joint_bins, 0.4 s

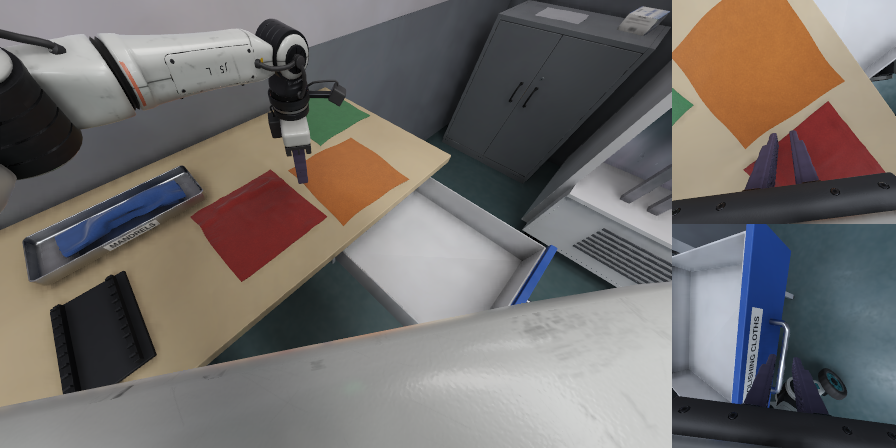R joints 29 120 -111 120 -142 -24 -79, 144 -458 782, 46 29 -84, -71 -45 -54, 28. L joints 97 2 -103 60 -81 81 -32, 559 -2 922, 7 1 -100, -100 -3 -7, 20. Torso joints 353. Base. Head -10 56. Camera 140 -13 1310, 55 -10 -83, -17 -98 0

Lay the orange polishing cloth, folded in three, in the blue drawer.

52 183 208 165 130 133 169 99 128 128 128 128 128 128 128 40 128 128 128 128 128 128
